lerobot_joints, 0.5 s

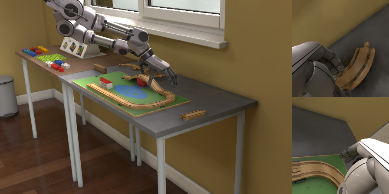R joints 47 -21 17 141 34 -142, 619 74 824, 0 0 -100, 100 0 0, 96, tips 15 -12 123, 26 105 124, 5 106 125, -16 106 122, -40 102 103. L joints 5 11 67 -22 -50 61, 475 436 776, 0 0 -100, -67 -75 0, 36, tips 15 -22 124, 23 -73 125, 5 -73 125, -11 -40 59, -27 -38 54. Torso joints 566. Base. Camera 888 -1535 1332, -20 92 -33, 98 20 -4
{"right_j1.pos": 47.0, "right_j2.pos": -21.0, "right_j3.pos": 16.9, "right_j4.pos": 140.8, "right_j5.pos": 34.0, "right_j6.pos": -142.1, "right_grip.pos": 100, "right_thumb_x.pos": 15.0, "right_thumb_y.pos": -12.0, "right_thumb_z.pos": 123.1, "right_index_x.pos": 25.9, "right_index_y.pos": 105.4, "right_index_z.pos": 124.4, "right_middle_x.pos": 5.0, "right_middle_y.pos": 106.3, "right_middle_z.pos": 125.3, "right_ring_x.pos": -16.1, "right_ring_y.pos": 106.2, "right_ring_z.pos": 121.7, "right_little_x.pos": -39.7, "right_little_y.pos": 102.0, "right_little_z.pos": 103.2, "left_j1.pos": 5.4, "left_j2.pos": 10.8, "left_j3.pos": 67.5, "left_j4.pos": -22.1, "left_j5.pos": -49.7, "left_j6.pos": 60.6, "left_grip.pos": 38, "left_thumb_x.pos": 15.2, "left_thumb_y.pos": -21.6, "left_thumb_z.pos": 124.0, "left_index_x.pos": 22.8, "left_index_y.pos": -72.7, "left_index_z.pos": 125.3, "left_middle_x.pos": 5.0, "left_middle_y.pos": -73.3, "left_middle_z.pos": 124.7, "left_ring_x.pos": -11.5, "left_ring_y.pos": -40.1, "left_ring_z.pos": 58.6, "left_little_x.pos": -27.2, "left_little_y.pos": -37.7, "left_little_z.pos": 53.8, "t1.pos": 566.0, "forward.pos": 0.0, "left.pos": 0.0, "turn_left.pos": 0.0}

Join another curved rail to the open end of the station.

{"right_j1.pos": 47.0, "right_j2.pos": -21.0, "right_j3.pos": 16.9, "right_j4.pos": 140.8, "right_j5.pos": 34.0, "right_j6.pos": -142.1, "right_grip.pos": 100, "right_thumb_x.pos": 15.0, "right_thumb_y.pos": -12.0, "right_thumb_z.pos": 123.1, "right_index_x.pos": 25.9, "right_index_y.pos": 105.4, "right_index_z.pos": 124.4, "right_middle_x.pos": 5.0, "right_middle_y.pos": 106.3, "right_middle_z.pos": 125.3, "right_ring_x.pos": -16.1, "right_ring_y.pos": 106.2, "right_ring_z.pos": 121.8, "right_little_x.pos": -39.7, "right_little_y.pos": 102.0, "right_little_z.pos": 103.2, "left_j1.pos": -15.8, "left_j2.pos": 14.4, "left_j3.pos": 99.5, "left_j4.pos": -10.6, "left_j5.pos": -54.4, "left_j6.pos": 43.5, "left_grip.pos": 23, "left_thumb_x.pos": 16.4, "left_thumb_y.pos": -35.7, "left_thumb_z.pos": 121.0, "left_index_x.pos": 21.9, "left_index_y.pos": -64.7, "left_index_z.pos": 123.9, "left_middle_x.pos": 5.0, "left_middle_y.pos": -66.2, "left_middle_z.pos": 122.9, "left_ring_x.pos": -11.4, "left_ring_y.pos": -40.9, "left_ring_z.pos": 57.0, "left_little_x.pos": -27.2, "left_little_y.pos": -39.1, "left_little_z.pos": 52.0, "t1.pos": 566.0, "forward.pos": 0.0, "left.pos": 0.1, "turn_left.pos": 0.0}
